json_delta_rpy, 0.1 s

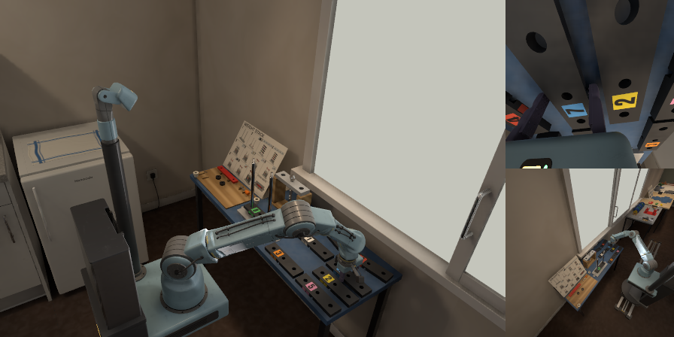R 637 -216 20, -1 0 -100, -100 0 1, 64. Base. Camera -249 -862 1108, 48 72 -50, 84 -54 3

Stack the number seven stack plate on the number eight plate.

{"arm": {"position": {"x": 1.5, "y": 0.1, "z": -0.9}, "grip": 0.78}}
